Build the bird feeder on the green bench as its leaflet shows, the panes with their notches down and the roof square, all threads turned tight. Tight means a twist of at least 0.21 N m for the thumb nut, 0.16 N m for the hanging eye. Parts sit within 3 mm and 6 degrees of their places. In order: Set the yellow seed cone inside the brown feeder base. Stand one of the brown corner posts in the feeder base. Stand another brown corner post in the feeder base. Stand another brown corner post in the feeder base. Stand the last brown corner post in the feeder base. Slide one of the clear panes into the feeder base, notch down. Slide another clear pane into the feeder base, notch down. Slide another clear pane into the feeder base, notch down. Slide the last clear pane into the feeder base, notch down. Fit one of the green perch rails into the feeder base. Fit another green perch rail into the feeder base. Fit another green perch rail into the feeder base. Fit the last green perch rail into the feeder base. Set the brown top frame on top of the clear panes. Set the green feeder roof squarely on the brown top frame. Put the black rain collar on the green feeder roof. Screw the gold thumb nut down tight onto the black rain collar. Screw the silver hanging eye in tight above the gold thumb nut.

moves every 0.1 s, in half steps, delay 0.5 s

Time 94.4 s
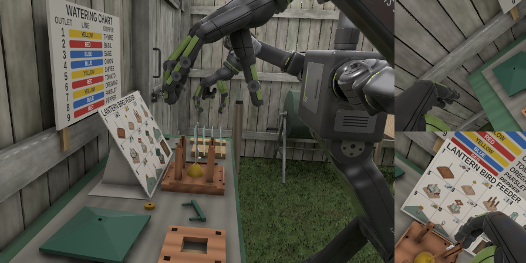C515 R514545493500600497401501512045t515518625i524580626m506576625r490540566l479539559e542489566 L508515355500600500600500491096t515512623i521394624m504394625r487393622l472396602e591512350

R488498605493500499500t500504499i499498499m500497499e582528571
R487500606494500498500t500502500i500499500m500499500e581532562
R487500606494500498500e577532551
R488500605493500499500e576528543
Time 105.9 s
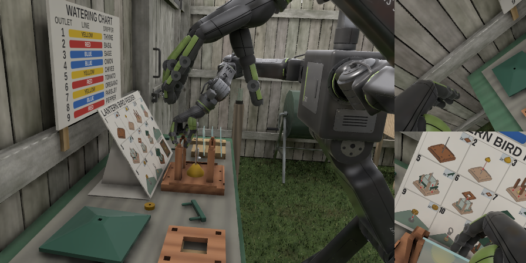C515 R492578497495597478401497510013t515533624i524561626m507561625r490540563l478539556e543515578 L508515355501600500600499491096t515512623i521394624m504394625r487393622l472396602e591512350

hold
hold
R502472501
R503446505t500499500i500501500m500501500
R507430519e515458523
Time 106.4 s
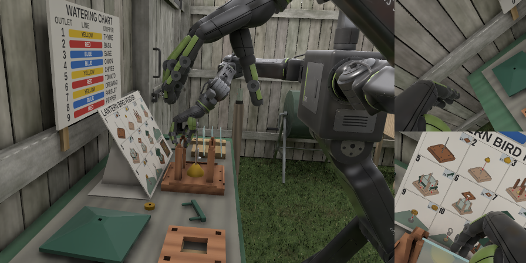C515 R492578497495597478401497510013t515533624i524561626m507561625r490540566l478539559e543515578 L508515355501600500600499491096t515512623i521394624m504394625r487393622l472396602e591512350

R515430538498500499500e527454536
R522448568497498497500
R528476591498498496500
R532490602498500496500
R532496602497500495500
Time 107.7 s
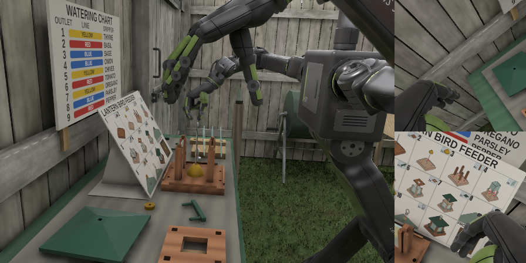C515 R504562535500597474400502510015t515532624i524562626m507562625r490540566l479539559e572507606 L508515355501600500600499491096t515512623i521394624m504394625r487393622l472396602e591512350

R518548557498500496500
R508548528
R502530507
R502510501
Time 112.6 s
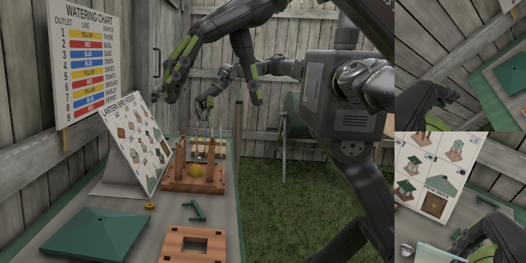C515 R513568567506596472401509509000t515539624i525552626m506553625r490543556l478542551e601514616 L508515355501600500600499491096t515512623i521394624m504394625r487393622l472396602e591512350

R508464410500498503500
R510484401500500503500
R511494397500500503500e435464475
R511498397499498504500
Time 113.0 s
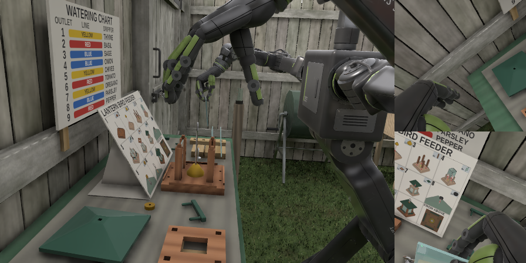C515 R513544563505596471401508509000t515539624i525552626m506553625r490543556l478542551e598508616 L508515355501600500600499491096t515512623i521394624m504394625r487393622l472396602e591512350

R509496398
R511498400
R511498400499500504500e421462445
R512500398e422460435
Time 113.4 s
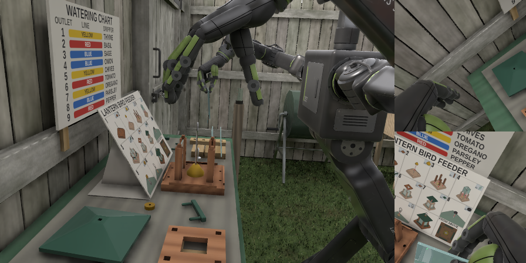C515 R515537543503596473401506509000t515539624i525552626m506553625r490543556l478542551e586502612 L508515355501600500600499491096t515512623i521394624m504394625r487393622l472396602e591512350

R511506400499500504500
R510516407
R508528431
R506536461499500502500
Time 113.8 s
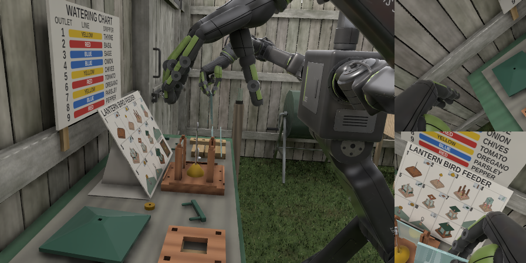C515 R516537524502596473400504508000t515539624i525552626m506553625r490543556l478542551e573496605 L508515355501600500600499491096t515512623i521394624m504394625r487393622l472396602e591512350

R506524487
R506508500
hold
hold
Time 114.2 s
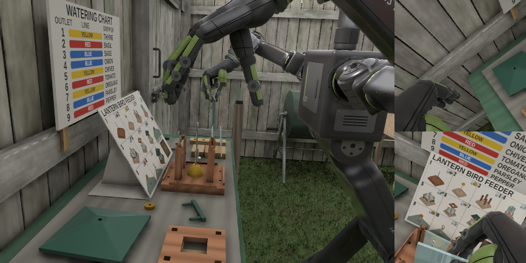C515 R518540499498596473400501508000t515539624i525552626m506553625r490543556l478542551e553490586 L508516355501600500600499491096t515512623i521394624m504394625r487393622l472396602e592512350

R502500501500504503500
R502504501500510506500
R503506503499512507500
R502506504499510504500t504519492i496490495e495494488
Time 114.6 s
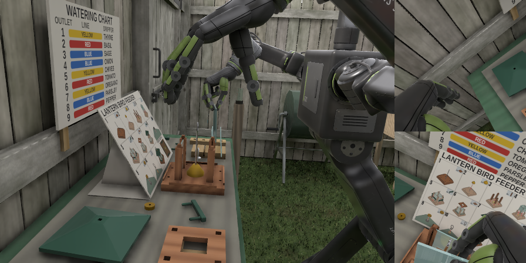C515 R518545496498596473400500508000t515539624i525552626m506553625r490543556l478542551e551491584 L508515355501600500600499491096t515512623i521394624m504394625r487393622l472396602e592512350

R502514504500508503500
R503522503
R504516501
hold
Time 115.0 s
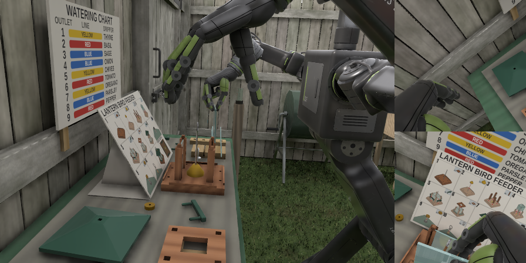C515 R518545496495596473401498512000t515539624i525552626m506553625r490543556l478542551e550491583 L508515355501600500600499491096t515512623i521394624m504394625r487393622l472396602e592512350

hold
hold
hold
R502498501500498503500
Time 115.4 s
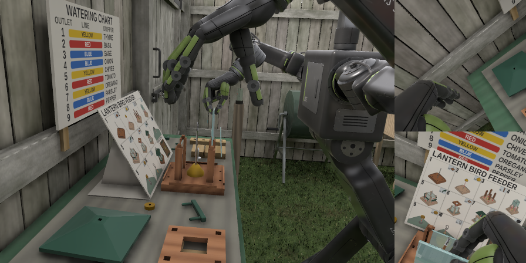C515 R518549496491596473402495517000t515540624i523553625m506553625r490543556l478542551e549492581 L508515355501600500600499491096t515512623i521394624m504394625r487393622l472396602e591512350

R502498501499496504500
R503498503499494504500
R503498503500494503500t503518493
R503498503500496503500
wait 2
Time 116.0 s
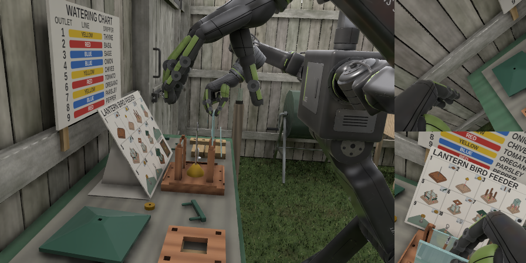C515 R518549496490596474402494517000t515540624i523553625m506553625r490543556l478542551e549492581 L508515355501600500600499491096t515512623i521394624m504394625r487393622l472396602e591512350

R503502503
R503508503502500501500
hold
hold
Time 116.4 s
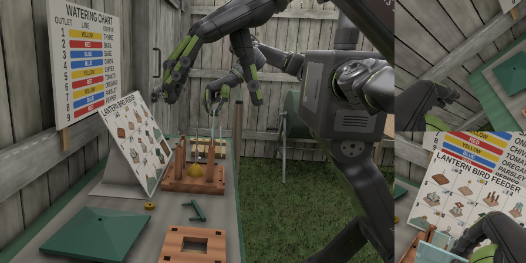C515 R518549496489596473401492513000t515540624i523553625m506553625r490543556l478542551e549493582 L508515355501600500600499491096t515512623i521394624m504394625r487393622l472396602e591512350

Rt503518493i499490496m499492496
hold
hold
R502522501
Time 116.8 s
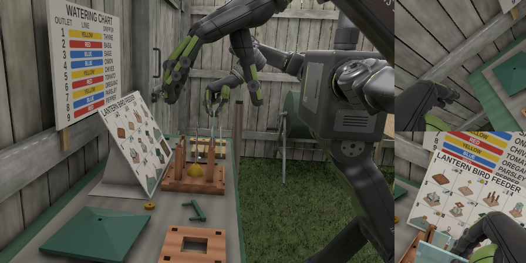C515 R518551496488596474401491513000t515539624i523552625m506553625r490543556l478542551e549494582 L508515355501600500600499491096t515512623i521394624m504394625r487393622l472396602e591512350

R502548501
R503560503e485532490
R503558503
R504558501
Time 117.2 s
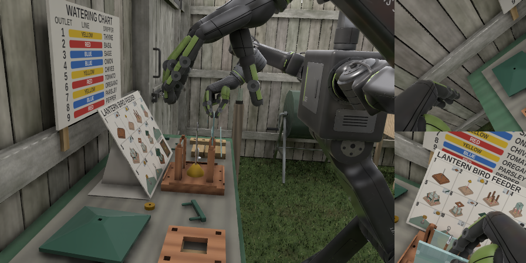C515 R518551496488596474401491513000t515539624i524552625m506553625r490543556l478542551e549494582 L508515355501600500600499491096t515512623i521394624m504394625r487393622l472396602e591512350

R504558501
R502552501
R502544501e492532494
R503532503e495520493 Le497502500
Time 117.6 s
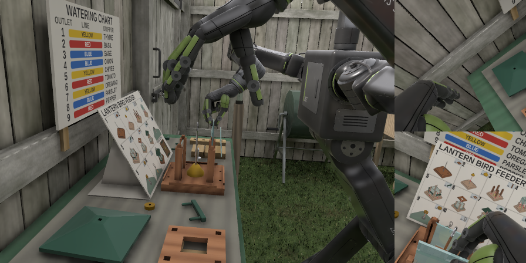C515 R518561496488596474401491513000t515539624i524552625m506553625r490543556l478542551e546500581 L508515355501600500600499491096t515512623i521394624m504394625r487393622l472396602e591512350

R503522503t502514495i497492497m500494497e495510496
R502512501t501505499i499497499m500498499e497508497
Rt500499500i500501500m500501500
Rt500497500i501503500m500503500
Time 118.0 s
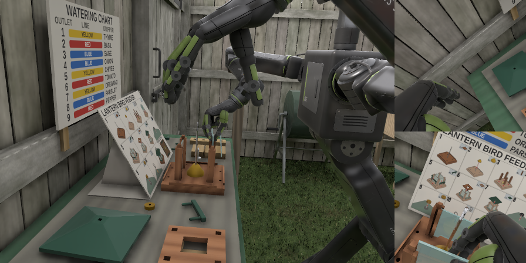C515 R518572496488596474401491512000t515539624i524552625m506553625r490543556l478542551e544508580 L508515355501600500600499491096t515512623i521394624m504394625r487393622l472396602e591512350

Rt500495500i500505500m500505500
Rt500494500i500508500m500506500r500500503l500498504
Rt500497500i500506500r500499504l500499503
Ri500503500r500498507l501498506
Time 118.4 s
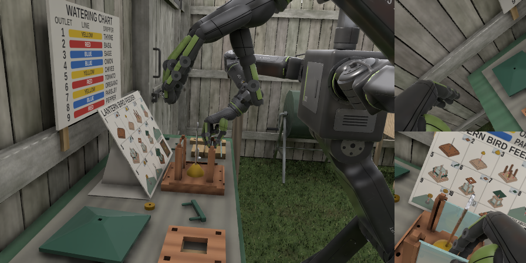C515 R518577496488596474401491512000t515539624i524553626m507553625r490543556l478542551e543511579 L508515355501600500600499491096t515512623i521394624m504394625r487393622l472396602e592511350

Rr500499504l501500503
Rr500501503l500500503
Ri499500500r500500502l500500502
R503498503
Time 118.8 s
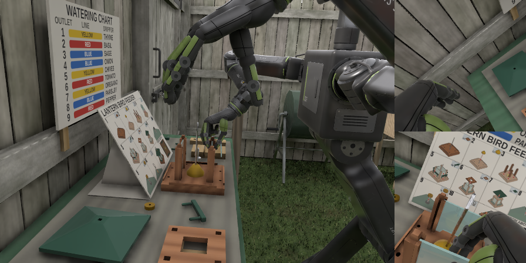C515 R518578496488596474401491512012t515533624i524560625m506560625r490542558l478540553e543511579 L508516355501600500600499491096t515512623i521394624m504394625r487393622l472396602e591512350

Rl501500501
Rr500500501l501500501
hold
Rr500499501
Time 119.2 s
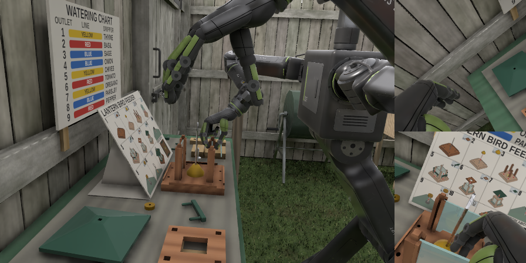C515 R518578496488596474401491512013t515533624i524561625m506561625r490541564l478540558e543511579 L508515355501600500600499491096t515512623i521394624m504394625r487393622l472396602e592512350

Rr500499501
R502494501r500499501
R502472501r500500501
R502446501
R503426503e510450506
R504420508t500499500m500501500e517442511
R503438534500500497500e534456537
R504466564501500496500e552480562
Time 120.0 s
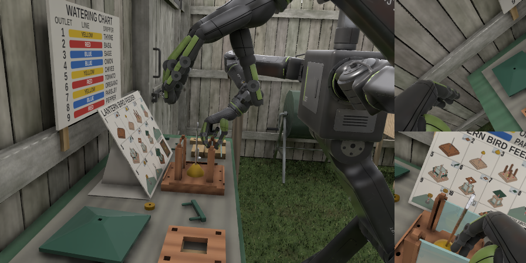C515 R518577496488596474401491513013t515533624i523561625m506561625r490540566l479539559e543511579 L508515355501600500600499491096t515512623i521394624m504394625r487393622l472396602e592512350

R506496586502498494500e568504578
R506516599501498493500e583516582
R505522603501498493500
R506522602504498493500
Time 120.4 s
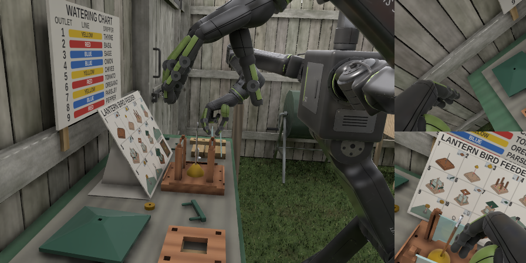C515 R518563497488596474401491513014t515533624i523561625m506561625r490540566l479539559e546502581 L508515355500600500600500491096t515512623i521394624m504394625r487393622l472396602e591512350

R507522600504498493500
R506522602502498494500
R506522602502498494500
R506522602504498493500
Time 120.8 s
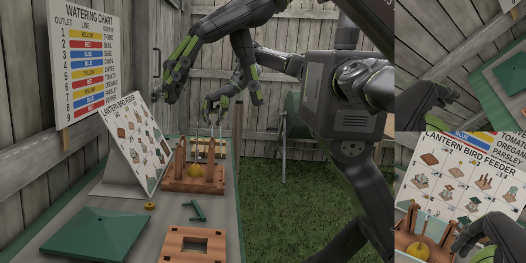C515 R519562516493596474401496512015t515532624i523561625m506562625r490540566l479539559e566502602 L508515355501600500600499491096t515512623i521394624m504394625r487393622l472396602e591512350

R505522603504498493500
R504522598504498493500
R506518580
R504512558503500497500
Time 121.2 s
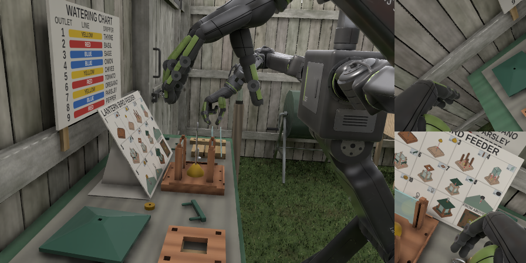C515 R521567538499597476401502510015t515532624i523561625m506562625r490540566l479539559e588509613 L508515355501600500600499491096t515512623i521394624m504394625r487393622l472396602e591512350

R503504531
R501500511
R500498503500500500500
hold
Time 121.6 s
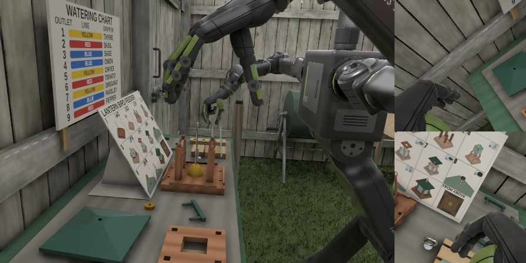C515 R522572557505597478401507509015t515532624i523561625m506562625r490540566l479539559e601512616 L508515355501600500600499491096t515512623i521394624m504394625r487393622l472396602e591512350

hold
R502518501501500498500
R502534501
R502538501
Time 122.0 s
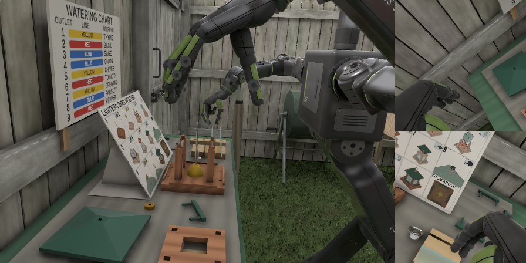C515 R522573565506597478401508509015t515532624i523561625m506562625r490540566l479539559e606514617 L508515355501600500600499491096t515512623i521394624m504394625r487393622l472396602e591512350

R502530501498500499500
R502516501
R502504501
hold
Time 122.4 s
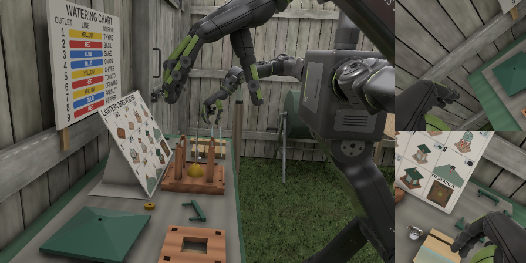C515 R522575565507597479401509509015t515532624i523561625m506562625r490540566l479539559e606514617 L508515355500600500600500491096t515512623i521394624m504394625r487393622l472396602e591512350

Rt500504500i500495500m500495500
hold
Rt500504500i500494500m500495500
Rt500504500i500494500m500495500
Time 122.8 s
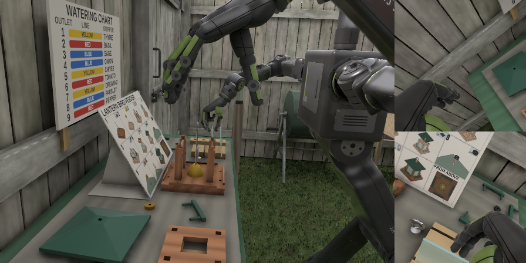C515 R522581565508597478401510508015t515532624i523561625m506562625r490540566l479539559e604515617 L508515355501600500600499491096t515512623i521394624m504394625r487393622l472396602e591512350

Ri500494500m500495500
Rt500504500m500495500
Rt501504499i499497499m500499499r500500499
Rt502512496i498494497m499496497r500500497l500500498
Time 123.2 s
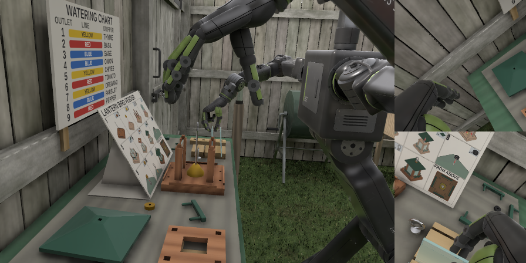C515 R522581565508597478401510508007t515535624i523557626m506558625r490540566l479539559e604515617 L508515355501600500600499491096t515512623i521394624m504394625r487393622l472396602e591512350

Rt502519492i498491495m499493495
Rt502519492i498490495r500500497l501500497
Ri497489496m499491496r500500497
Rt502518493i497489496r500500497l501501498
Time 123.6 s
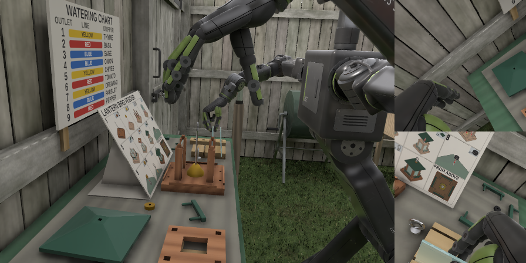C515 R522581565508597478401510509001t515537625i524552626m507553626r490540566l479539559e604515617 L508515355501600500600499491096t515512623i521394624m504394625r487393622l472396602e591512350

Rr500500497l500500498
Rm500492496r500500497l500500498
hold
Rr500501497l500501498
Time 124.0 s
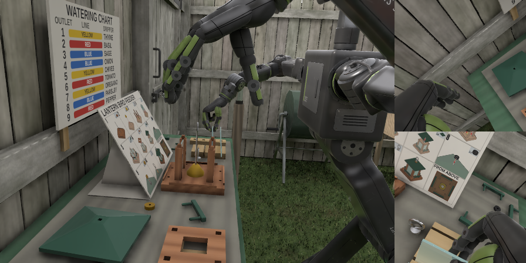C515 R522582565508597478401510509000t515539624i524552625m506553625r490540562l479540556e604515617 L508515355501600500600499491096t515512623i521394624m504394625r487393622l472396602e591512350

hold
hold
R502474501r500501499l500501499
R502448501
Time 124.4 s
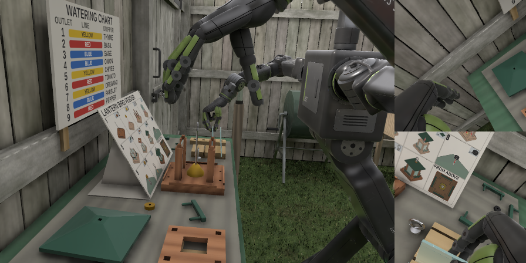C515 R522581565508597478401510509000t515539624i524552626m506552625r490540559l479540554e604515617 L508515355501600500600499491096t515512623i521394624m504394625r487393622l472396602e591512350

R502422501502498501500
R502404501500494500500r500502499
R502394501500492500500
R502388501500492500500
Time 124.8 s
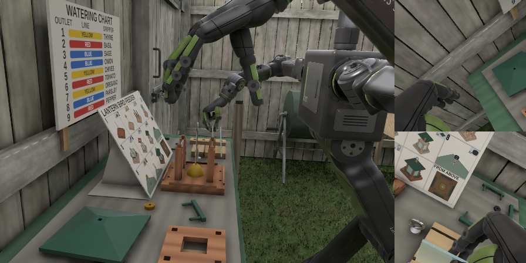C515 R522580565508597478401510509000t515539624i524552626m506552625r490541557l478541552e605515617 L508515355501600500600499491096t515512623i521394624m504394625r487393622l472396602e591512350

R500386500500492500500e490474497
R500386500500490500500e484468497 Le500500500
R498388493500486500500e475464495
R497396479498482499500e465460492
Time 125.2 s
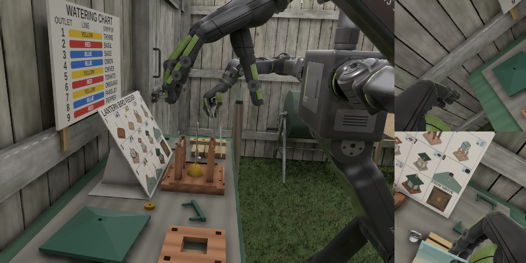C515 R522560565508597479401509505000t515539624i524552626m506552625r490543556l478542551e607513617 L508515355501600500600499491096t515512623i521394624m504394625r487393622l472396602e591512350

R488412456497474500500
R483438436499466502500
R480464424499462502500
R480482418497460503500
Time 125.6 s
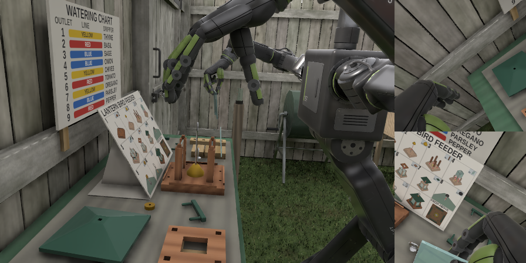C515 R522539565509597479400509499000t515539624i524552626m506552625r490543556l478542551e605509617 L508515355501600500600499491096t515512623i521394624m504394625r487393622l472396602e592511350

R480494418497460503500
R480498418497462503500e439472470
R481498419496464502500e439476467
R481496419497462503500e436480462
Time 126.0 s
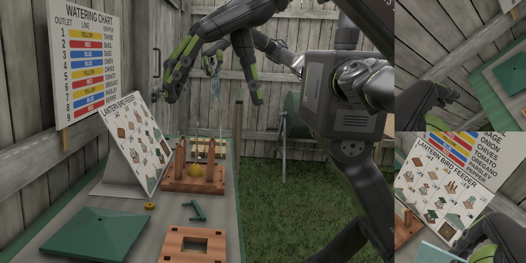C515 R519522552514597481404508474000t515539624i524552626m506553625r490543556l478542551e592497613 L508515355500600500600500491096t515512623i521394624m504394625r487393622l472396602e591512350

R481498419497462503500e434486458
R480498418497462503500e430490452
R481498419497462503500e430494447
R481498419497462503500e434496442
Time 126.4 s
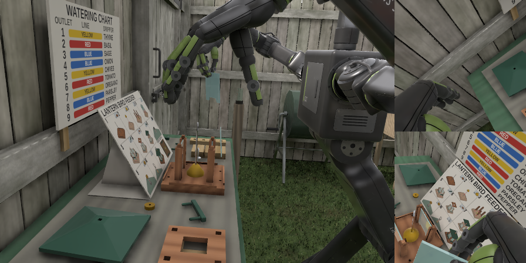C515 R514521533517597484416507447000t515539624i524552626m506553625r490543556l478542551e579491606 L508515355501600500600499491096t515512623i521394624m504394625r487393622l472396602e591512350

R483498418496462502500e433502436
R481498419496462502500e434504429
R481500419497462503500
R481504419497462503500
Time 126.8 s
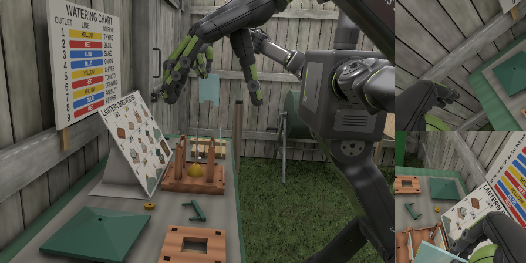C515 R510521517520597488432505427000t515539624i524552626m506553625r490543556l478542551e567489599 L508515355501600500600499491096t515512623i521394624m504394625r487393622l472396602e592512350

R483518423497464503500
R485538427499464502500
R489568444499468502500e462540437
R494588464499476502500e474546460
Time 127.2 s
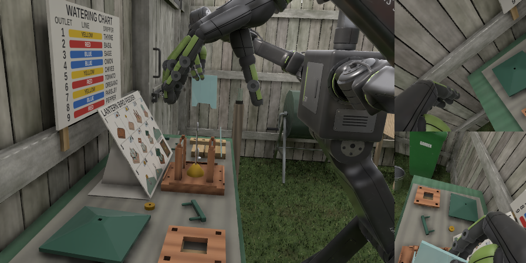C515 R505521499522597492456503410000t515539624i524551626m506553625r490543556l478542551e553489585 L508515355501600500600499491096t515512623i521394624m504394625r487393622l472396602e591512350

R497584485499486502500e484546482
R501566498499492502500e491536492
R503534503
hold
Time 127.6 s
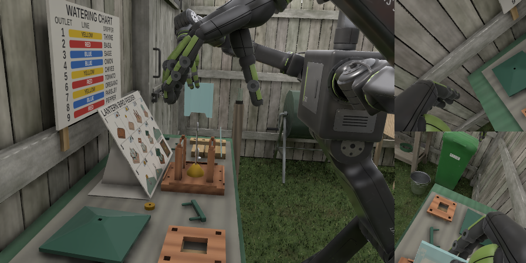C515 R501530481522598498486501401000t515539624i524551626m506553625r490543556l478542551e538496564 L508515355501600500600499491096t515512623i521394624m504394625r487393622l472396602e592512350

R504498501
R503498503
hold
hold
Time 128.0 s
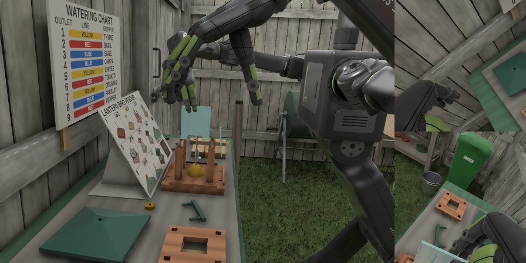C515 R500544479522598499493501400000t515539624i524551626m506553625r490543556l478542551e536503562 L508515355501600500600499491096t515512623i521394624m504394625r487393622l472396602e591512350

hold
R502498504
hold
hold
R503496503
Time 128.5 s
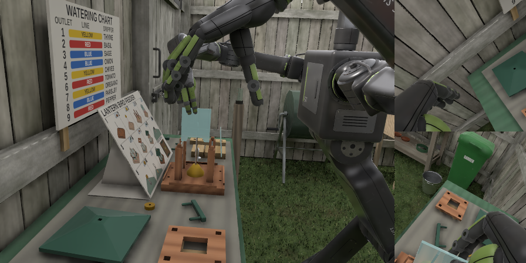C515 R500544479521598499493501400000t515539624i524551626m506553625r490543556l478542551e536503562 L508515355501600500600499491096t515512623i521394624m504394625r487393622l472396602e591512350

hold
R503498503497502500500
R506502502496504499500
R506506502496506499500
R506510502494506500500
R503514503
R503518503500502500500
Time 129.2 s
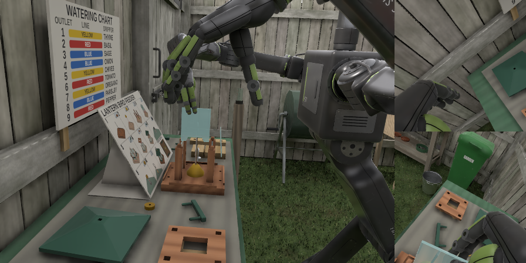C515 R500544479521598499493501400000t515539624i524551626m506553625r490543556l478542551e536503562 L508515355501600500600499491096t515512623i521394624m504394625r487393622l472396602e591512350

R503514503500502500500
R503506503
Rt502519492i497489495m499493496
hold
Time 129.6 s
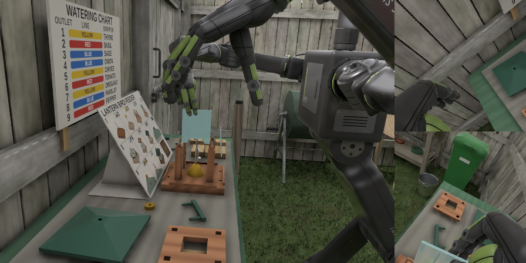C515 R501546479522597494489497401000t515539624i524551626m506553625r490543556l478542551e537506566 L508515355501600500600499491096t515512623i521394624m504394625r487393622l472396602e591512350

hold
hold
hold
R503496500
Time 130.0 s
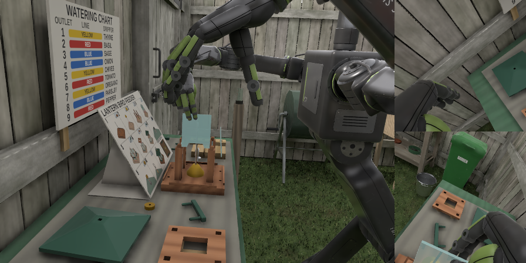C515 R501549479522597494488497401000t515539624i524551626m506553625r490543556l478542551e537507566 L508515355501600500600499491096t515512623i521394624m504394625r487393622l472396602e591512350

hold
hold
hold
R503486503
R503476503
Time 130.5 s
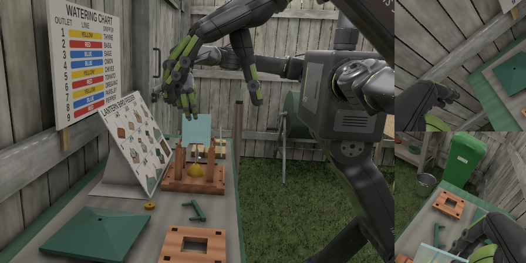C515 R501549479522597494488497401000t514539624i525551625m506553625r490543556l478542551e537507566 L508515355501600500600499491096t515512623i521394624m504394625r487393622l472396602e591512350

R503480503
hold
hold
R502498501
